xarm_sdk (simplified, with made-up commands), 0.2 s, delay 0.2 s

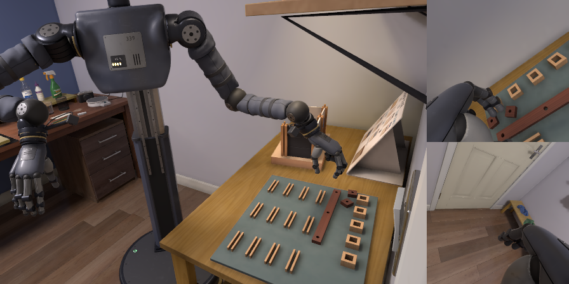R 484 -208 253, 0 0 -100, 100 0 0, 96, tips 15 -12 123, 21 106 124, 4 106 125, -13 107 122, -28 104 102. L 369 609 129, 1 2 -100, -62 -78 -2, 42, tips 15 -19 125, 24 -76 126, 7 -76 126, -10 -40 66, -21 -39 59. Base. Camera 1176 178 664, -90 7 -42, 12 99 -9
right.set_servo_cartesian([483.7, -207.6, 252.5, -179.9, 0.0, 90.0])
right.set_gripper_position(850)
right.move_thumb(14.9, -12.0, 123.1)
right.move_index(21.1, 105.6, 124.2)
right.move_middle(3.9, 106.3, 125.3)
right.move_ring(-12.6, 106.7, 121.6)
right.move_little(-28.1, 104.4, 102.2)
left.set_servo_cartesian([368.8, 609.4, 129.5, -179.1, 0.3, -38.5])
left.set_gripper_position(373)
left.move_thumb(15.4, -18.5, 124.6)
left.move_index(23.5, -75.8, 125.9)
left.move_middle(6.5, -75.6, 125.7)
left.move_ring(-10.2, -39.9, 66.1)
left.move_little(-21.3, -39.3, 59.4)
base.move(0.0, 0.0, 0.0)

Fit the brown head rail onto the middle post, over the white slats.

right.set_servo_cartesian([483.5, -207.8, 252.6, -179.9, 0.0, 90.0])
left.set_servo_cartesian([430.3, 590.6, 77.8, -179.8, 0.1, -39.0])
left.set_gripper_position(383)
left.move_thumb(15.5, -17.8, 124.7)
left.move_index(23.5, -76.5, 125.9)
left.move_middle(6.5, -75.5, 125.5)
left.move_ring(-9.8, -40.1, 65.6)
left.move_little(-20.9, -39.3, 59.2)
